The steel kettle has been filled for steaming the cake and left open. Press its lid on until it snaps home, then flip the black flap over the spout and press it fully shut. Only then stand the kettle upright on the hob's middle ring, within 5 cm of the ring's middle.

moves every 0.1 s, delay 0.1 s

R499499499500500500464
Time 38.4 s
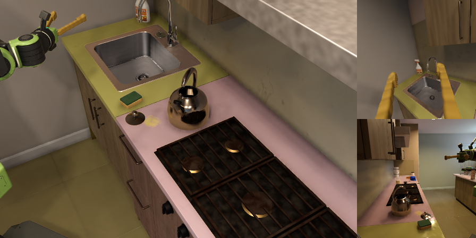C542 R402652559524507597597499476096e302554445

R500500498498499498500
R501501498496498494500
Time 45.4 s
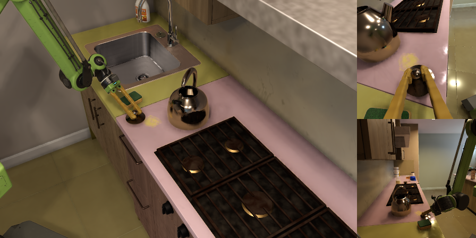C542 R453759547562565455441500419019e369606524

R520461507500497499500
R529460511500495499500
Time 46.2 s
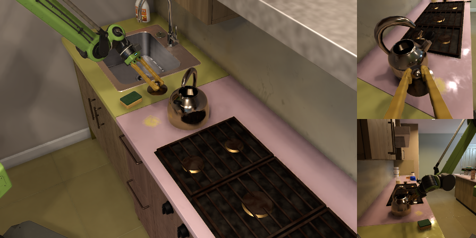C542 R477730557566565462451499413019e366591511

R519483507501496499500
R509491503
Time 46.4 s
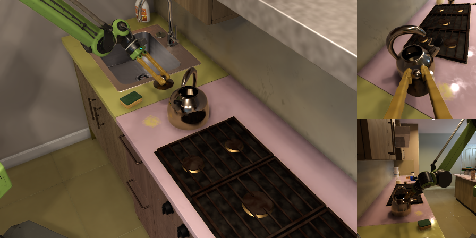C542 R484724560568565465454500411019e367591509

hold
hold
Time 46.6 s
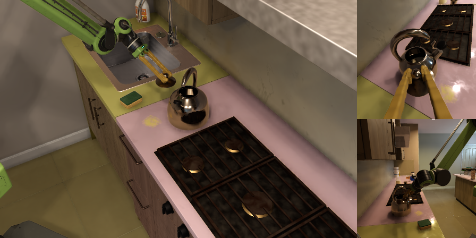C542 R485723561568565466456500410019e367590508

hold
R508499495
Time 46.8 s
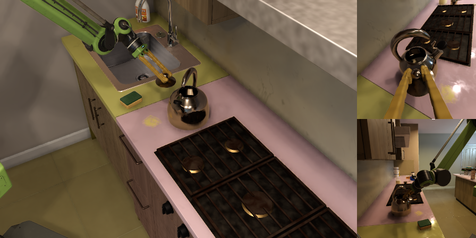C542 R485723561569564466456500410019e367590508

R518500490
R527501485
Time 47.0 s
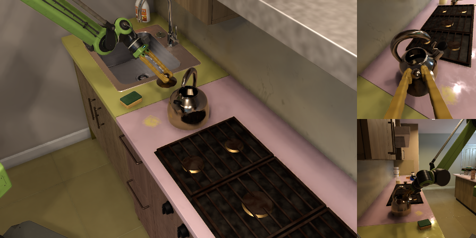C542 R488723560569564466456500410019e367590508

R530500483
R532500483
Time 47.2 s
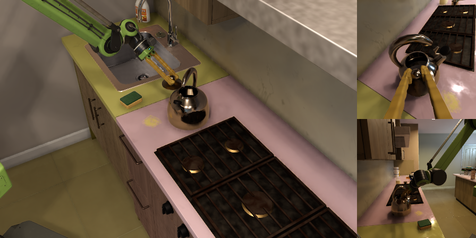C542 R494724556568565466456500410019e370591507

R533501482
R527502485
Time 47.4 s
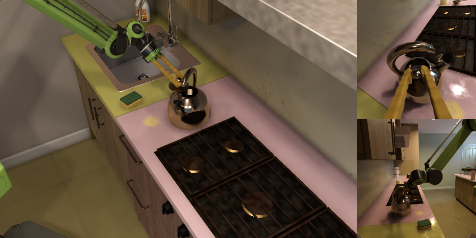C542 R501724553568565466456500410019e373593505

R520502488
R511504494
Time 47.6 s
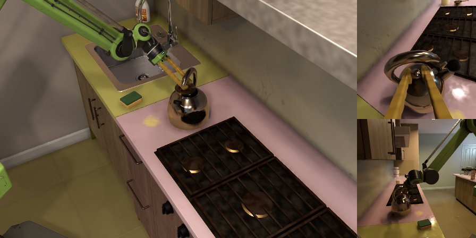C542 R506725550568565466456500410019e376594504

R504506497
R500507499
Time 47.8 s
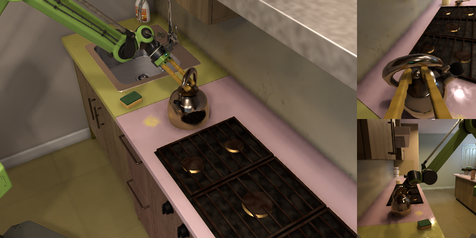C542 R508726549569564466456500410019e378596504

R499508499
R499510499500500500500
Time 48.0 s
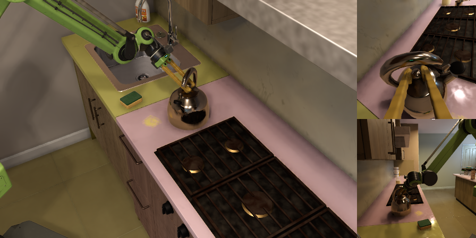C542 R508727549569564466456500410019e379597504

R500513500
R501513500
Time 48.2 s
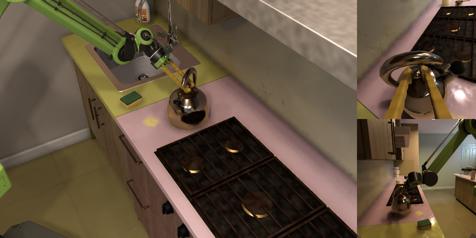C542 R508727549569564466456500410019e379597505

hold
hold
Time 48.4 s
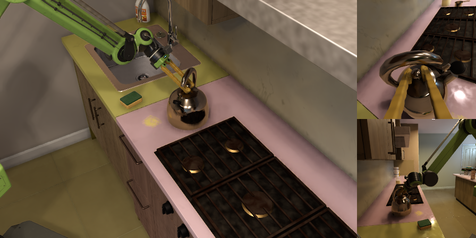C542 R507727549570563466456500410019e379597505

R501510500
R501507500
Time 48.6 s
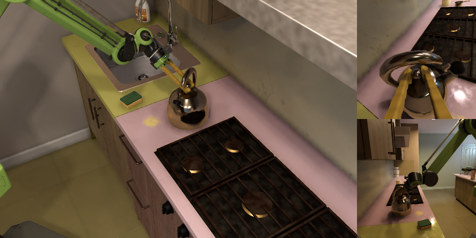C542 R507727549570563466456500410019e379597505

R501503500
R501501500501500501511
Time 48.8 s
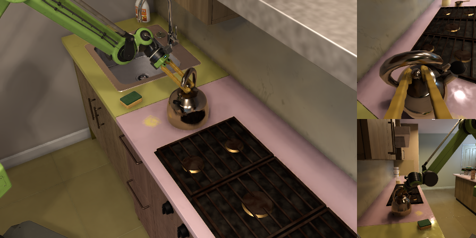C542 R507727549570563466456500410019e379597505

R501500500
R501500500
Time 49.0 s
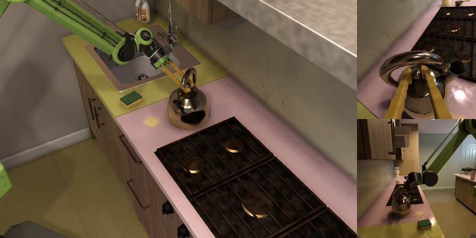C542 R508727549569564466456500410019e379597505

hold
hold
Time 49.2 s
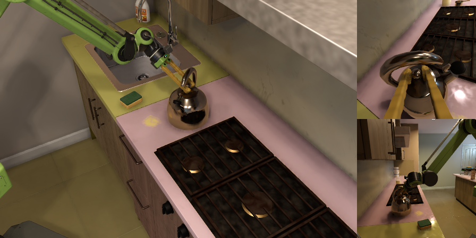C542 R508727549569564466456500410027e379597504

hold
hold
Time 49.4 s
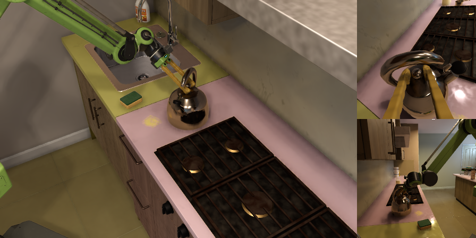C542 R508727549569564466456500410030e379597504

hold
R494495501
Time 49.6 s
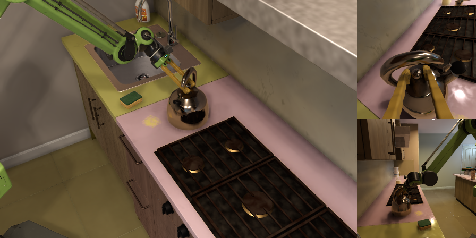C542 R508728549569564466456500410030e379597504

R488491503501502501500
R483489505504505501500
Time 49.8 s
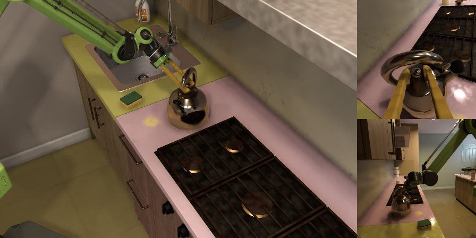C542 R507727550569564466456500410030e378596504

R482491506506508502483
R480493506509511503500
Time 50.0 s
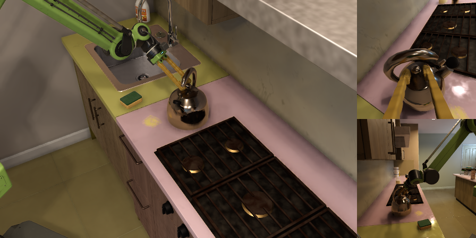C542 R504725551567566466453502412030e376594504

R478492505511513504500
R481493499512514504500
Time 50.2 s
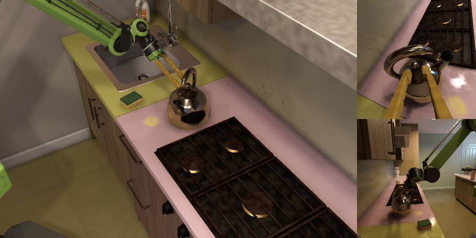C542 R500724552563569465447506416025e374593504

R486495493512515504500
R490496488512515504500
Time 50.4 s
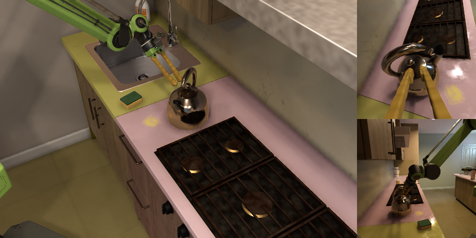C542 R494722552556575465436513424013e372590503

R492496486512515504500
R492497485512515504500
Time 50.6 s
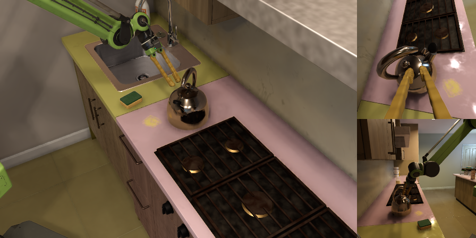C542 R493721550550579466428517433013e371588500

R493497486512515505500
R493497486512514505500
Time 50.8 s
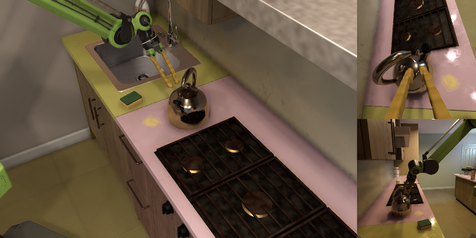C542 R491721547544584468420520443013e371586498

R494497486511514504500
R495497487512515504500
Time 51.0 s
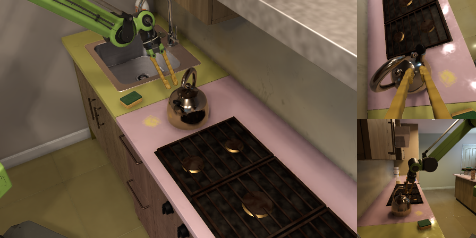C542 R490721544538588471414522454013e371585495

R496497488512515504500
R498498487512515504500
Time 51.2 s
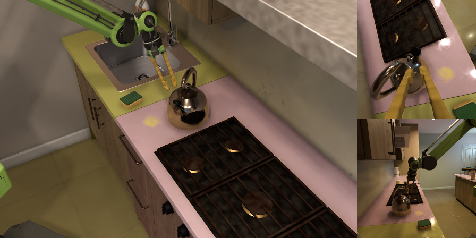C542 R489720542534590474410523463013e371583492

R499498488512515504500
R500498489512515504500
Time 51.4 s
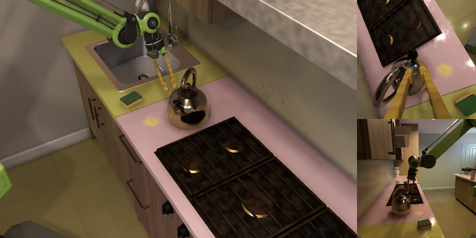C542 R488720539527594480405523478013e371582489

R501498490512514504500
R503498490512514504500
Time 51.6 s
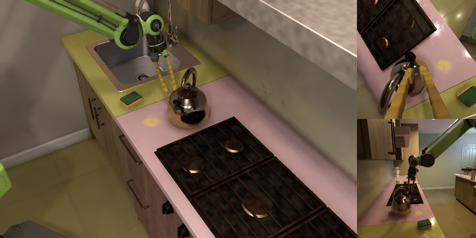C542 R488720537523596485403522490013e372581486

R504498490512514504500
R504498491512515504500
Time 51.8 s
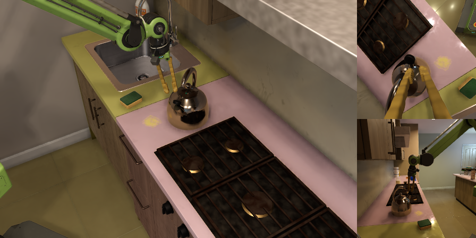C542 R489720535519598492402519502013e372580483

R505498491512515504500
R506498491512515504500
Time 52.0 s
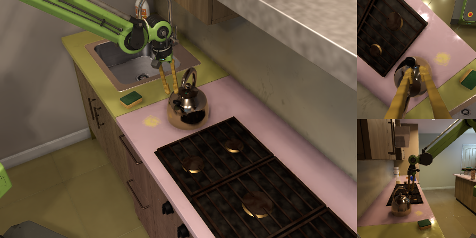C542 R490719534515599498402515515013e373580480

R507498491512514504500
R507498492511513504500
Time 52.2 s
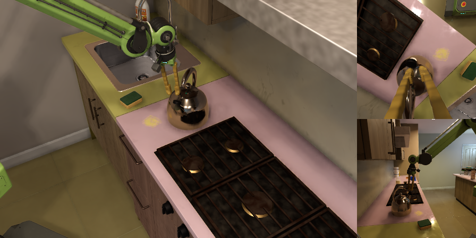C542 R492719532513599505404511526013e375580478

R507499493510513504500
R506499494508510503500
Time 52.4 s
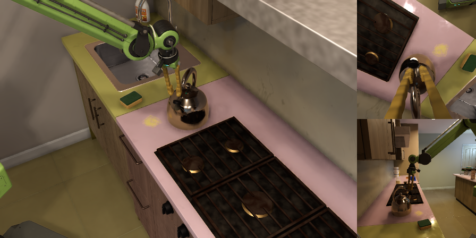C542 R493719530510599512407505536013e376580475

R504498496506507502500
hold
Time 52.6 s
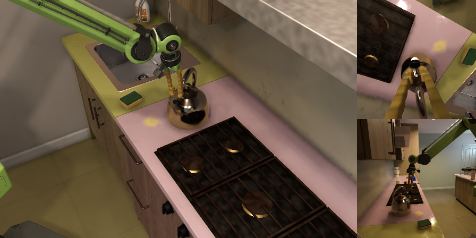C542 R494719530510598516409502542013e377581474

R501499498501501500500
hold
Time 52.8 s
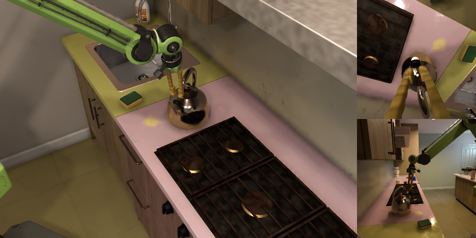C542 R495719529509598518410500545013e377581473

hold
hold
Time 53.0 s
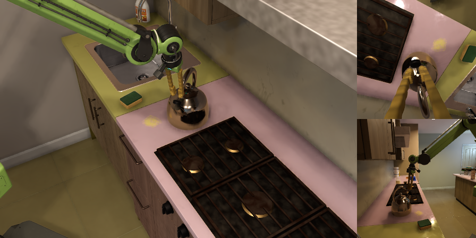C542 R495719529509598518410500545013e377581473

R500507502
R501515503
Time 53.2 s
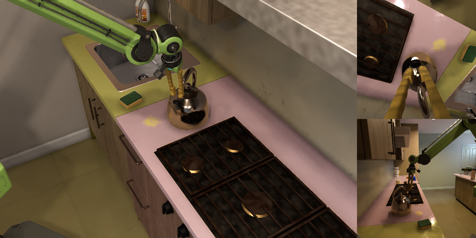C542 R495719529509598518410500545013e377581473

R500516500499500501500
R498512494497500502500
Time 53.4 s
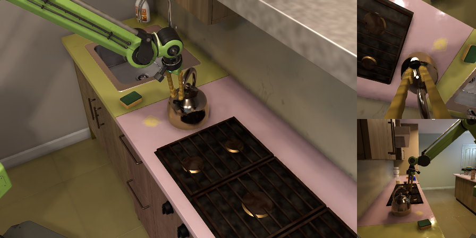C542 R495722530510598518410500545013e379582474

R496510490494500503500
R496511490492500504500
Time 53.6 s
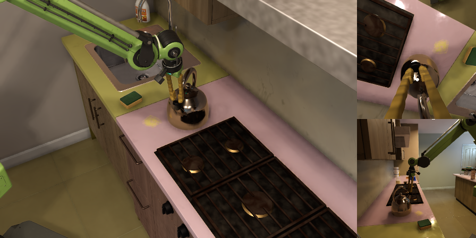C542 R494725529508599515410500545013e380584474

R495510491492500504500
R495508492494500503500
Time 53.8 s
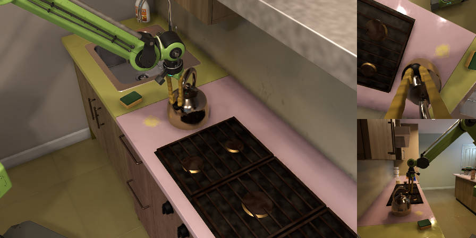C542 R494728527505599509410500545014e382585476

R498504495496500502500
hold
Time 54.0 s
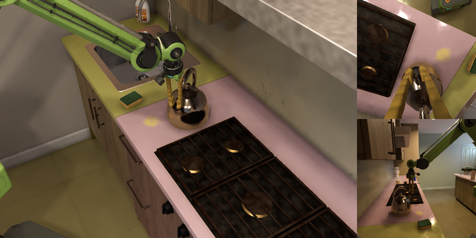C542 R493729526503600506410500545014e383586477

R500501499
R500501499500500500486
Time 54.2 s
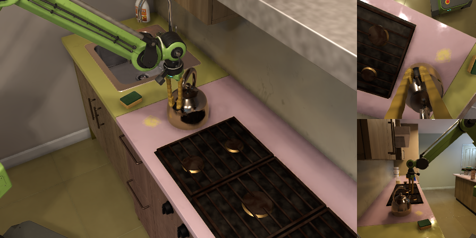C542 R493729525502600504410500545013e383587477

hold
hold
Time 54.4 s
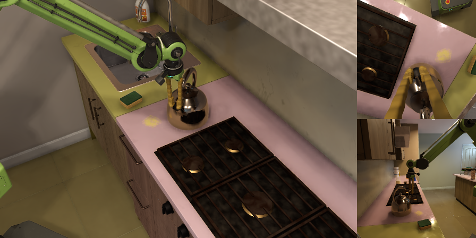C542 R493730525502600504411500545013e383587477

hold
hold
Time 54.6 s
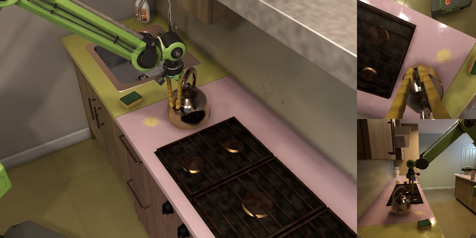C542 R493729525502600504411500545004e383587477

hold
hold
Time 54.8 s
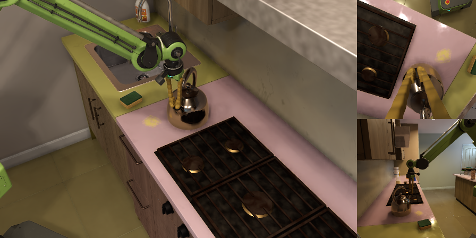C542 R493729525502600504411500545003e383587477

hold
hold
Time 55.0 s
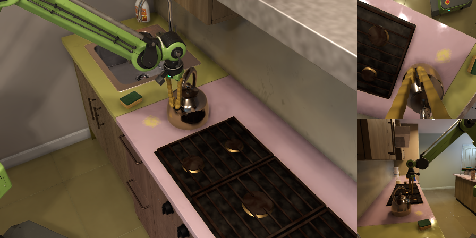C542 R493729525502600504411500545003e384587477

hold
R500504500
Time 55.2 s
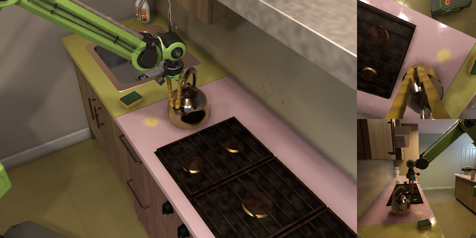C542 R493729525502600504411500545003e384587477

R500507500
R500510501
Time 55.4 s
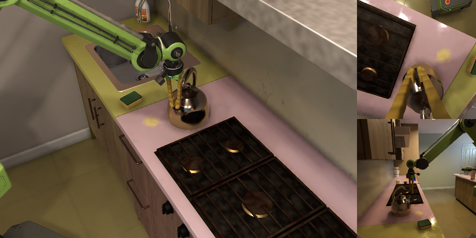C542 R493730525503600505411500545003e384587477

R501511502500500500500
R501511502501500500500
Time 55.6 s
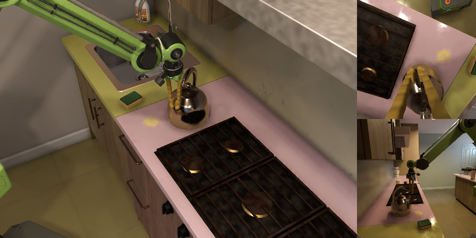C542 R493730525503600505411500545003e384587477

R501512501
hold
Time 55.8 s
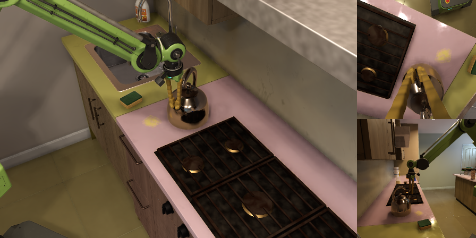C542 R493730525503600505411500545003e384587477

hold
R501509501
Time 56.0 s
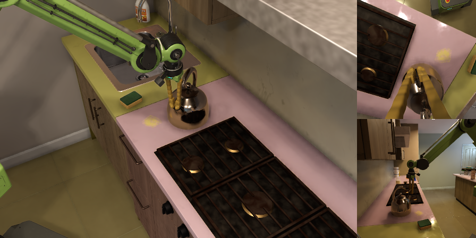C542 R493730525503600506411500545003e384587477

R500506500
R500503499
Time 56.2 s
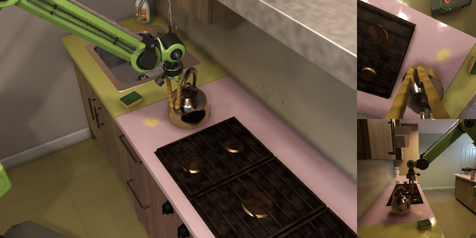C542 R493730525503600506411500545003e384587477

R499500499
R499499499
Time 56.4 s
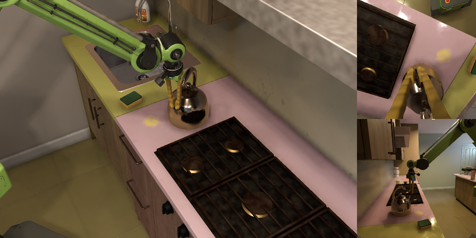C542 R493730525503600506411500545003e384587477

R500499499501500500514
R500499499
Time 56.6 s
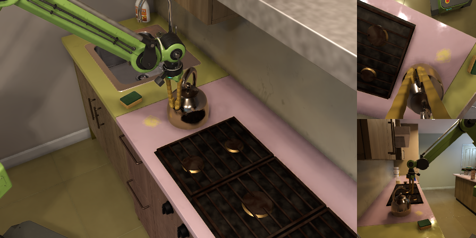C542 R492730525503600505411500545003e383587477

hold
hold
